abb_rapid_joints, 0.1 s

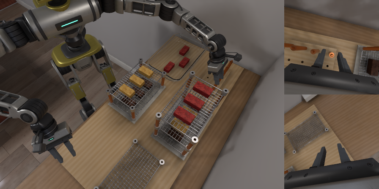R joints 111 49 -117 98 -104 59 59, 566 -256 187, 50 -4 -87, -8 -100 0, 36. L joints 80 52 -82 49 -101 62 15, 615 509 120, 40 12 -91, 29 -96 0, 36. Torso joints 397. Base. Camera 840 -101 828, -44 28 -85, 56 83 -1
T_ROB_R: MoveAbsJ [111.1,48.5,-117.4,98.3,-103.9,59.3,59.5], vmax, fine, tool0;
T_ROB_R: g_MoveTo 35.9;
T_ROB_L: MoveAbsJ [80.1,52.2,-81.6,48.9,-101.2,62.2,15.2], vmax, fine, tool0;
T_ROB_L: g_MoveTo 36.4;
Set_torso [396.6];
Set_base [0.0,0.0,0.0];

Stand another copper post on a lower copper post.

T_ROB_L: MoveAbsJ [76.7,49.9,-81.3,44.7,-100.3,58.3,13.5], vmax, fine, tool0;
